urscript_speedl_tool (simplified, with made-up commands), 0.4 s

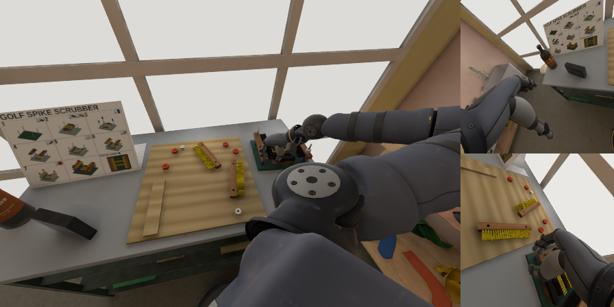R 162 459 439, 0 100 0, -74 0 67, 31, tips 15 24 124, 24 69 125, 6 70 126, -10 40 66, -21 39 59. L -463 142 -108, 0 100 0, 79 0 -61, 96, tips 15 12 123, 21 -106 124, 4 -106 125, -13 -107 122, -28 -104 102. Base. Head -52 44. Camera 604, 0 70 71, 100 0 0

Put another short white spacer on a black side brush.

right: speedl(in_tool([0.154, -0.003, 0.055, -0.01, -0.02, -1.10]), a=5)
right: rq_move(174)
right: set_thumb([0.000, 0.000, 0.000])
right: set_index([0.000, 0.000, 0.000])
right: set_middle([0.000, 0.000, 0.000])
right: set_ring([0.000, 0.000, 0.000])
right: set_little([0.000, 0.000, 0.000])
left: speedl(in_tool([0.000, 0.000, 0.000, 0.00, 0.00, 0.00]), a=5)
left: rq_move(0)
left: set_thumb([0.000, 0.000, 0.000])
left: set_index([0.000, 0.000, 0.000])
left: set_middle([0.000, 0.000, 0.000])
left: set_ring([0.000, 0.000, 0.000])
left: set_little([0.000, 0.000, 0.000])
set_base([0.000, 0.000, 0.000])
set_head([0.00, 0.00])
